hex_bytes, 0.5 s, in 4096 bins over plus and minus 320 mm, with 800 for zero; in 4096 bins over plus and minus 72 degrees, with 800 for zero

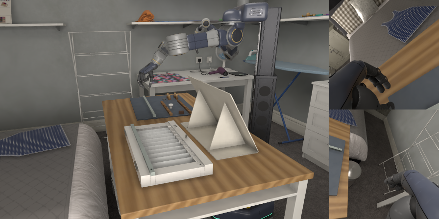R 190 163 1902, 0 100 0, -96 0 29, 96, tips 15 -12 123, 21 106 124, 4 106 125, -13 107 122, -28 104 102. L -114 306 1391, 0 100 0, 97 0 24, 24, tips 15 -27 125, 24 -66 125, 7 -66 125, -10 -40 66, -21 -39 60. Base. Camera 490, -1 31 95, 100 2 0

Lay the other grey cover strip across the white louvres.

7FA801802800800800000800800800800800800800800800800800800800800800AEA8B491B7FC7F980CC01800800800800800800800800800800800800800800800800800800
